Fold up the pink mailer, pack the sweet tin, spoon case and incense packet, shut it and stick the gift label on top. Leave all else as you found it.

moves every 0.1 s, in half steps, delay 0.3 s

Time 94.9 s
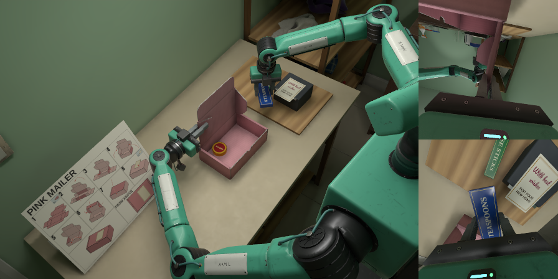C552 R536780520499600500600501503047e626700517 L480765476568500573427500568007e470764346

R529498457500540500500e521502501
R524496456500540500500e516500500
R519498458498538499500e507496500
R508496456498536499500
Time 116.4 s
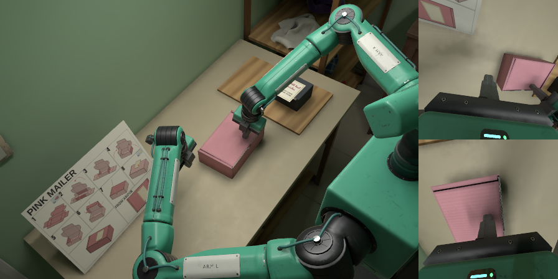C552 R516790479489599507583513445000e596692509 L465773437515597521554474580000e453736334

R505478503
hold
hold
hold
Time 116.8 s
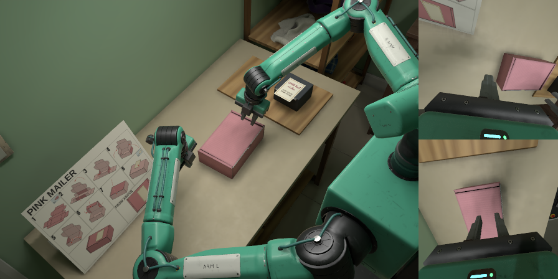C552 R518773482489599507583513445030e604682510 L465773437515597521554474580000e453736334

hold
hold
hold
L502498497
hold
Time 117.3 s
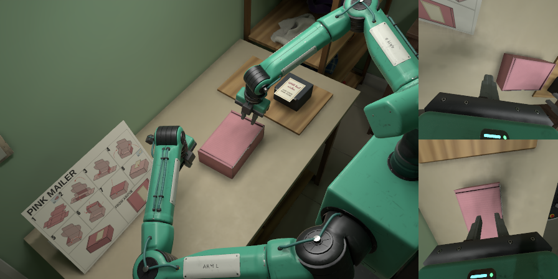C552 R518773482489599507583513445030e604682510 L465773437515597521554474580000e453736334

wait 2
R504490509494498513500 L503498499
R506484520489496526500
R512482526486496531500
R510482525485496533500
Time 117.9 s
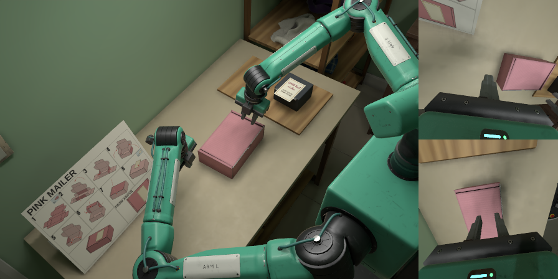C552 R518773482489599507583513445030e604682510 L465773437515597521554474580000e453736333

R507482523485496533500
R507482523485496533500e579532513
R508482521486496531500e570528508
R508482521486496531500
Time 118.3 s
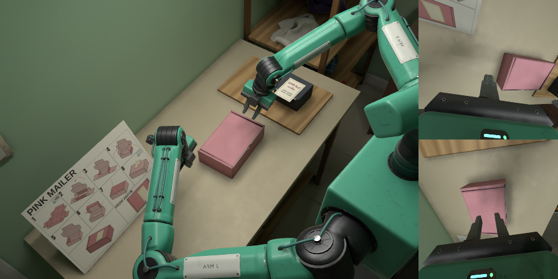C552 R519770487469595498580525446030e620687515 L465773437515597521554474580000e453736333

R508482521485496533500
R508482521485496533500
R508482521485496533500
R506484520487496529500
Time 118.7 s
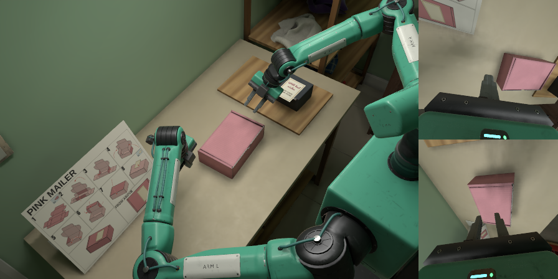C552 R520766492449585487575537445030e636693517 L465773437515597521554474580000e453736333

R503490514491498518500
R501494505
hold
hold
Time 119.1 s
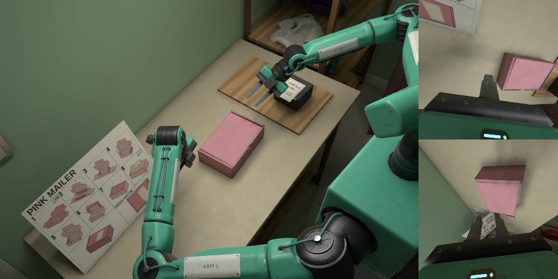C552 R522763496431569476567547442030e649702516 L465773437515597521554474580000e453736333

hold
hold
hold
R500498496
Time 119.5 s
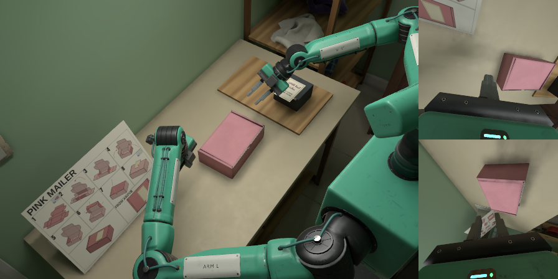C552 R522762497429566475566548441030e651703516 L465773437515597521554474580000e453736333

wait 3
R500498496499500502500
R497496493496502502500
R489492487492504505500
R480488479487506511500
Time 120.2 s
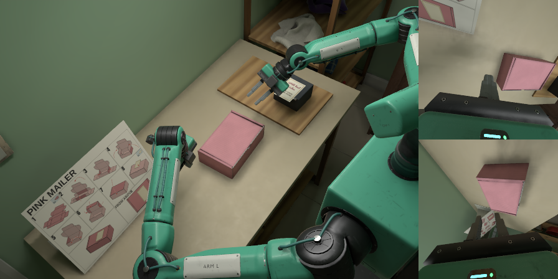C552 R522762497429566475566548442030e650703516 L465773437515597521554474580000e453736333

R473484472482510515500
R469478467474514519500
R463470461468516522500
R458464461461520525500
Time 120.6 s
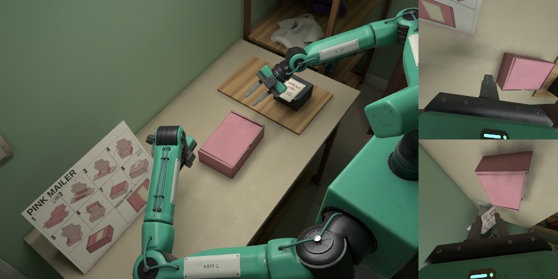C552 R519761494425561473561547436030e650705516 L465773437515597521554474580000e453736333

R458460461454522528500
R461454464449526530500
R466450472442528530500
R469444481435530533500
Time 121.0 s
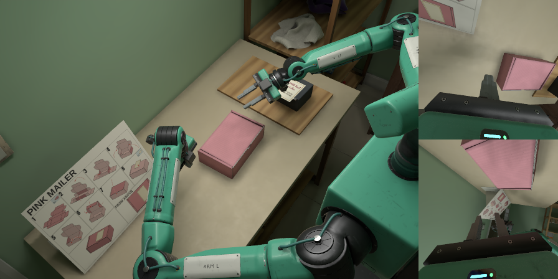C552 R510755487413540471544537418030e647709516 L465773437515597521554474580000e453736333

R478448494431532533500e487572490
R487450506427536535500e483562490
R498456518424538536500e487564487
R511470532423538535500e492570483 L501498498
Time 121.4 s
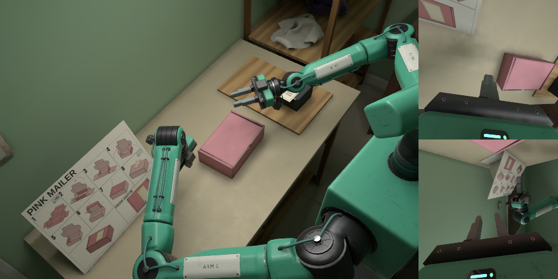C552 R503745482402508480520503402030e645718516 L465773437515597521554474580000e453736333

R524482545420540535500e494572480
R538498556420544535500e496572476
R552512557423546535500e497570475
R562528559425546534500e501568472
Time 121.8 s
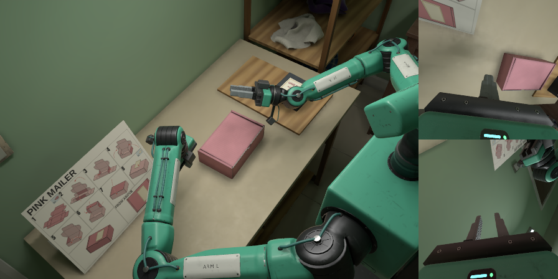C552 R503737488402481511499452412030e643731513 L465773437515597521554474580000e453736333

R573544557428548533500e502566471
R582556550432550531500e504564467
R590564541437550527500e505560465
R593568531443550524500e506554466
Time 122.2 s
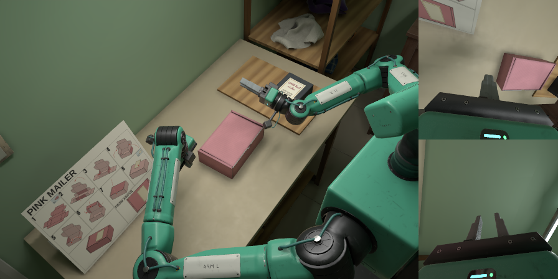C552 R514740500418477553494412453030e643745508 L465773437515597521554474580000e453736333

R595570521450550521500e506550466
R594568511455548520500e506546466
R589564500462546516500e507542469
R583558495467542512500e506538471
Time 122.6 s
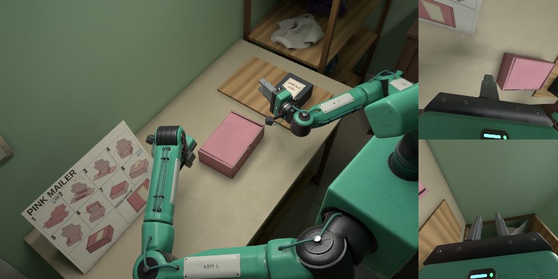C552 R532754508446495584503400497030e645757502 L465773437515597521554474580000e453736333

R573550491473536509500e507532474
R563540489479532508500e506526478
R551530489482526506500e503520483
R540522489489520503500
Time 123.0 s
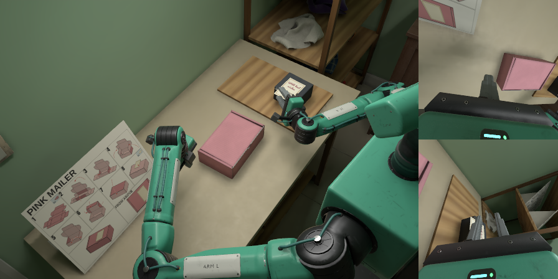C552 R550767509474516595517404521030e648765495 L465773437515597521554474580000e453736334

R526514492493512500500
R512506496497506501500
R505500499
hold
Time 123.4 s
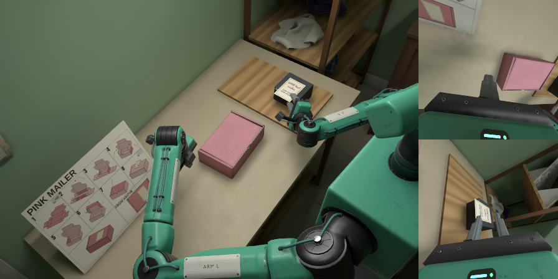C552 R560773507490526596524407527030e649769492 L465773437515597521554474580000e453736334

hold
R501498498
R500514504e505508491
R500544516500498500500e517522475
R498562529e524518477
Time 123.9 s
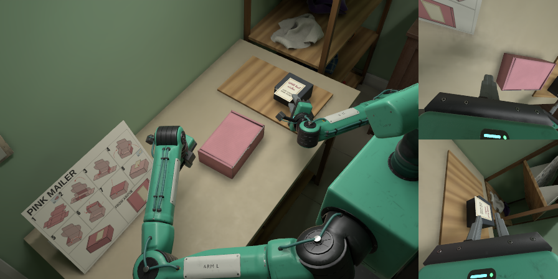C552 R561774506491526596525407528030e650770491 L465773437515597521554474580000e453736334

R498560541
R499540548
R499520548499498502500
R499504537
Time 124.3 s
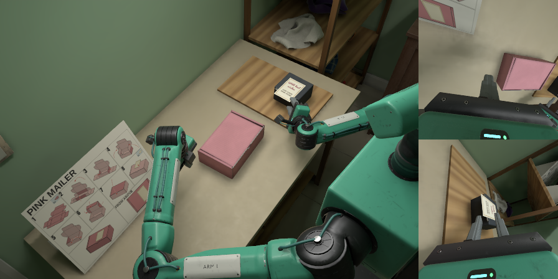C552 R560783511490526596525407528030e653773487 L465773437515597521554474580000e453736334

hold
R501498503
hold
R501498498500500500470
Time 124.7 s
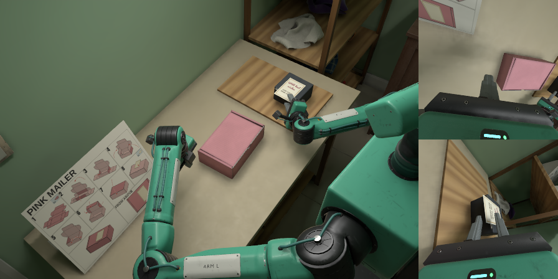C552 R560788520490527596525407528030e655771488 L465773437515597521554474580000e453736334

hold
hold
hold
hold
hold
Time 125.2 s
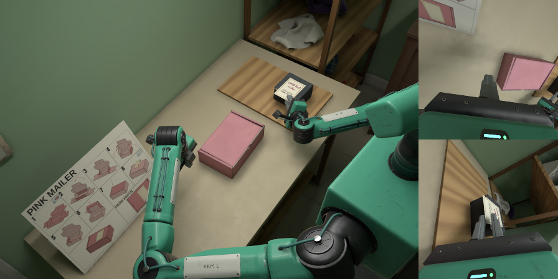C552 R560788520490527596525407528004e656771488 L465773437515597521554474580000e453736334

hold
hold
R494466494
R485430493495496501500
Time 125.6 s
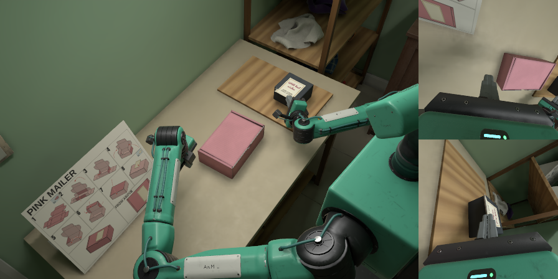C552 R560786520490524596524407526000e655771489 L465773437515597521554474580000e453736334

R472426488499482502500
R466456486502470501500e513470522
R460480485503462502500e521470520
R454488486503460502500e518474516
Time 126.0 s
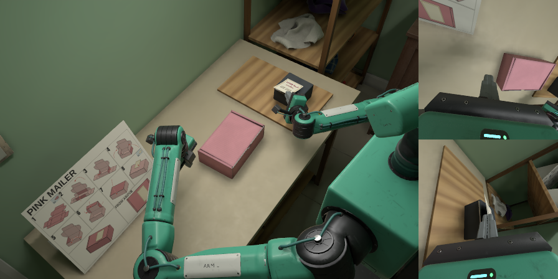C552 R557777520488526596524407528000e654770490 L465773437515597521554474580000e453736334

R451494484504462500500e515478514
R450492486504462500500
R449492483503460502500
R449492483503460502500
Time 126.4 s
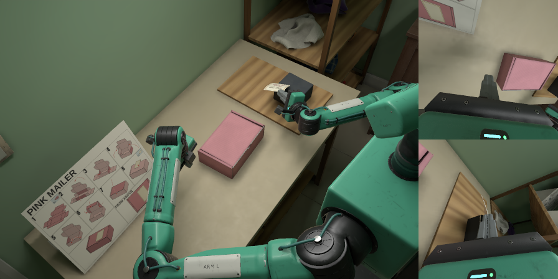C552 R549774517463524590516407532000e657764494 L465773437515597521554474580000e453736333

R452492482504462500500
R452494482504462500500
R457494478503460499500
R462496474503460499500
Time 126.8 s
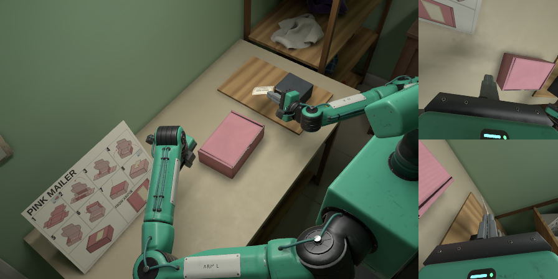C552 R538772514439521577508406532000e660759497 L465773437515597521554474580000e453736334

R464496471503460502500
R469498467503462502500
R472500462504462500500
R477500458504460500500
